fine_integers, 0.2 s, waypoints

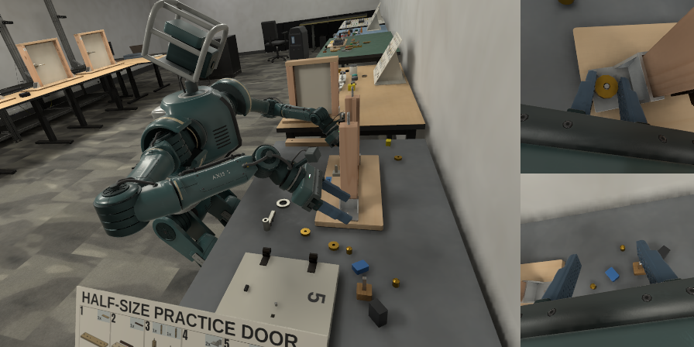R 524 -309 952, 81 7 -58, 9 -100 1, 75. L 519 296 787, 66 -26 -71, -35 -94 1, 29. Base. Camera 567 -900 1378, -32 82 -48, 95 29 -14
52443,-30862,95183,-27594,-1328,-14240,7470,51878,29639,78747,27295,-4832,11311,2915,0,0,0

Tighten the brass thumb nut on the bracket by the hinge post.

52481,-30878,95147,-27599,-1325,-14228,7470,51896,29629,78651,25467,-8635,10480,2216,3,-11,-3
